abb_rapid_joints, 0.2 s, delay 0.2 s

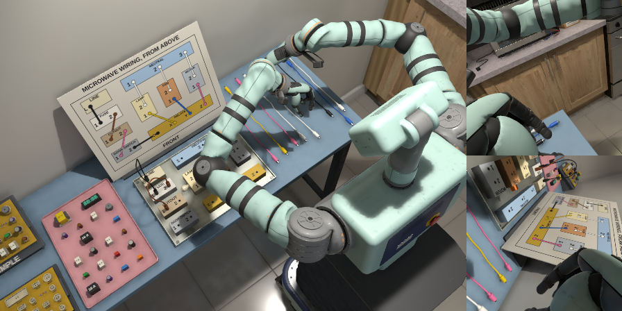R joints 86 50 -57 99 89 -73 2, 587 -61 210, 52 -17 -84, 24 97 -4, 12, tips 13 22 105, 13 56 105, 5 37 62. L joints 82 36 -49 97 141 -94 22, 386 -32 205, -42 0 -91, 0 100 0, 11, tips 13 -22 105, 13 -56 106, 5 -37 62. Torso joints 235. Base. Camera -120 510 1289, 42 -23 -88, -58 -81 -6
T_ROB_R: MoveAbsJ [86.2,50.2,-56.9,99.0,89.4,-72.6,2.3], vmax, fine, tool0;
T_ROB_R: g_MoveTo 11.5;
T_ROB_R: Set_thumb [12.8,22.4,104.9];
T_ROB_R: Set_index [13.0,56.5,105.4];
T_ROB_R: Set_middle [5.1,36.6,62.5];
T_ROB_L: MoveAbsJ [82.0,36.0,-48.7,96.5,141.2,-93.9,22.3], vmax, fine, tool0;
T_ROB_L: g_MoveTo 11.4;
T_ROB_L: Set_thumb [12.6,-22.4,104.6];
T_ROB_L: Set_index [12.7,-56.2,105.6];
T_ROB_L: Set_middle [5.5,-36.6,62.0];
Set_torso [235.2];
Set_base [0.0,0.0,0.0];

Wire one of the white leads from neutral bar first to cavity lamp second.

T_ROB_R: MoveAbsJ [76.5,44.9,-56.5,90.8,76.8,-57.8,-15.7], vmax, fine, tool0;
T_ROB_R: Set_thumb [12.6,22.5,105.0];
T_ROB_R: Set_index [13.1,56.5,105.0];
T_ROB_R: Set_middle [5.0,36.7,62.7];
T_ROB_L: MoveAbsJ [75.4,32.3,-50.9,93.5,133.8,-91.5,15.9], vmax, fine, tool0;
T_ROB_L: g_MoveTo 11.9;
T_ROB_L: Set_thumb [12.1,-22.1,104.9];
T_ROB_L: Set_index [12.6,-56.0,105.6];
T_ROB_L: Set_middle [5.4,-36.7,62.2];
